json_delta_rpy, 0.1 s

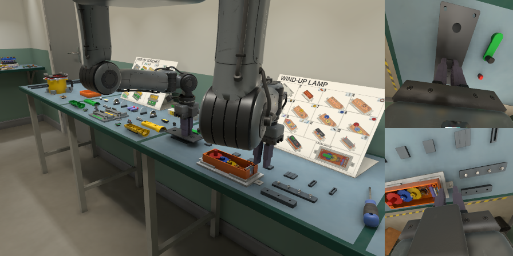R 321 -138 871, 0 0 -100, 0 -100 0, 21. L 385 252 844, 0 0 -100, 100 0 0, 15. Base. Camera -362 -514 1245, 67 66 -34, 70 -71 0

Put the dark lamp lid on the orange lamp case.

{"right": {"position": {"x": 4.7, "y": -15.6, "z": 3.6}, "grip": 0.27}, "left": {"position": {"x": -6.0, "y": -20.6, "z": 9.5}, "grip": 0.00}}
